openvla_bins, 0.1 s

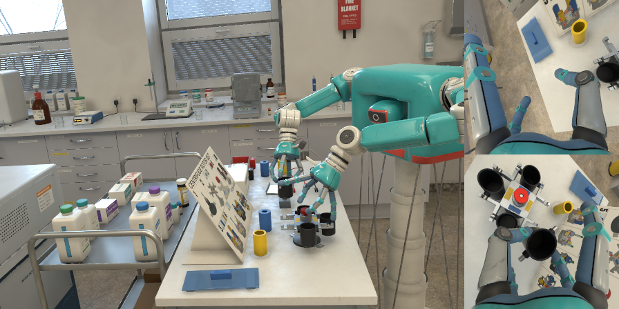R 177 85 1428, -10 97 -22, -95 -2 32, 43, tips 0 -28 123, 77 0 121, 0 29 123, -85 0 117. L 200 137 1170, -58 81 12, -16 -26 95, 58, tips 0 36 123, 96 0 109, 0 -36 124, -96 0 108. Base. Camera 679, -8 -96 -28

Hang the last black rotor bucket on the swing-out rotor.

120 133 116 127 115 124 58 128 128 128 128 128 128 128 128 128 128 128 128 128 128 128 128 128 128 117 128 128 128 128 128 128 128 128 128 128 128 128 128 128 128
